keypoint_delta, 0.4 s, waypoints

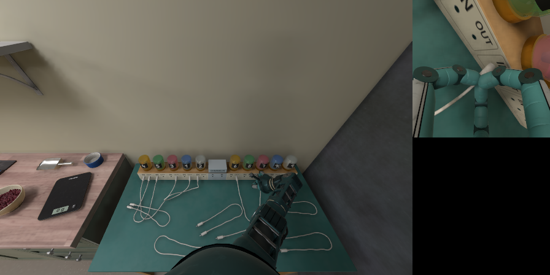R 315 761 448, 1 76 65, 87 -32 37, 1, tips 0 -10 137, 4 2 133, -10 6 137. Base. Head 17 43. Camera 801, 0 68 73, 100 0 0

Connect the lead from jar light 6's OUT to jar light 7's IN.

R500499501485504497516492509t500523481i479488477m526485470 B500500501 E499500
